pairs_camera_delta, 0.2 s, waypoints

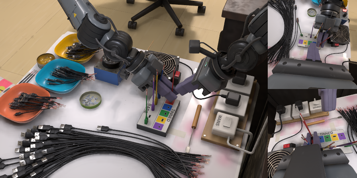R 110 15 1026, 74 64 21, -38 65 -65, 11. L 127 -1 931, -58 38 72, 39 -65 66, 0. Base. Camera 780, -2 -71 -70

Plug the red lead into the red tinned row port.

R: position x=+0 y=+3 z=+2 grip=-11 | L: position x=+0 y=+0 z=+0 grip=+1 | base forward=+0 left=+0 turn_left=+0.0
